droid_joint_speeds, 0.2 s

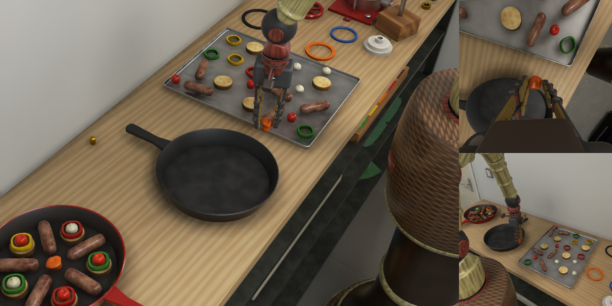R joints 11 19 41 96 -1 24 87, 512 -96 106, -1 0 -100, -99 13 1, 33. Torso joints 411. Base. Camera 621 1237 1226, -1 -73 -68, -100 -5 7

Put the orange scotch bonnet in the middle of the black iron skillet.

[-0.23, 0.12, -0.06, -0.16, 0.01, 0.10, 0.92, 0.78, 0.000, 0.000, 0.000, 0.00]
